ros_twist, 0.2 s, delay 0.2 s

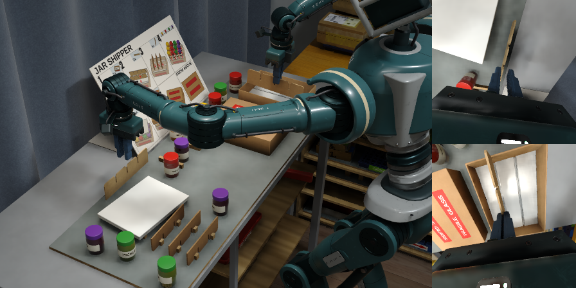R 464 -59 114, 4 1 -100, 26 -96 1, 2. L 495 529 103, 0 0 -100, 96 29 0, 15. Base. Camera -685 1322 1120, 59 -57 -58, -70 -72 0

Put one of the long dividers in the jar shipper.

right_twist: {linear: {x: 0.008, y: -0.001, z: -0.021}, angular: {x: -0.03, y: 0.09, z: 0.00}}
right_gripper: {position: 0.000}
left_twist: {linear: {x: 0.000, y: 0.000, z: 0.000}, angular: {x: 0.00, y: 0.00, z: 0.00}}
left_gripper: {position: 0.015}
cmd_vel: {linear: {x: 0.000, y: 0.000}, angular: {z: 0.00}}
